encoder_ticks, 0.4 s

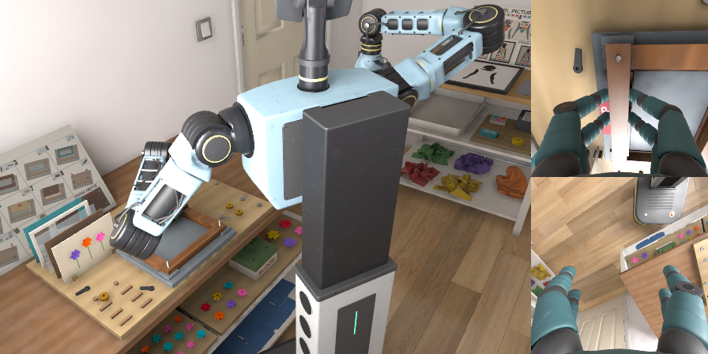R joints 19 115 -13 126 -66 83 118, 341 -369 324, 0 0 -100, 0 100 0, 112, tips 19 -66 131, 19 66 131, -19 66 131, -19 -66 131. L joints 0 43 -14 117 39 -98 55, 384 302 64, 5 4 -100, -89 -45 -6, 19, tips 19 17 130, 19 -18 130, -19 -18 131, -19 17 130. Torso joints 729. Base. Camera -734 470 904, 76 -34 -55, -43 -90 -4
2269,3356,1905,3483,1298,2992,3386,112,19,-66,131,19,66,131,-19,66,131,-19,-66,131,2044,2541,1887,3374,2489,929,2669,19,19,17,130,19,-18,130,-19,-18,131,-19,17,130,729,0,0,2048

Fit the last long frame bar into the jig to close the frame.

2271,3357,1904,3483,1298,2992,3386,112,19,-66,131,19,66,131,-19,66,131,-19,-66,131,2031,2542,1896,3380,2496,937,2668,4,19,-10,117,19,24,100,-19,25,101,-19,-23,102,729,0,0,2048
